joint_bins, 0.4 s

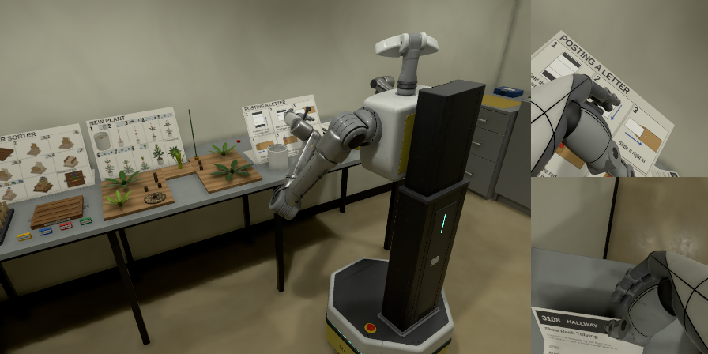R joints 41 49 -5 66 53 -89 120, 757 -556 836, 58 58 -57, -17 -60 -78, 28, tips 15 29 134, 25 73 136, 7 73 135, -11 73 131. L joints 21 28 -34 135 -3 -54 115, 587 51 995, 41 -89 -19, -91 -40 -11, 104, tips 9 10 133, 25 -112 135, 6 -113 135, -11 -113 131. Torso joints 614. Base. Camera -721 1036 1530, 76 -44 -47, -53 -85 -5

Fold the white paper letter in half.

134 117 121 116 122 139 129 68 128 128 128 128 128 128 128 128 128 128 128 128 128 128 128 128 128 128 128 255 128 128 128 128 128 128 128 128 128 128 128 128 128 128 128 128
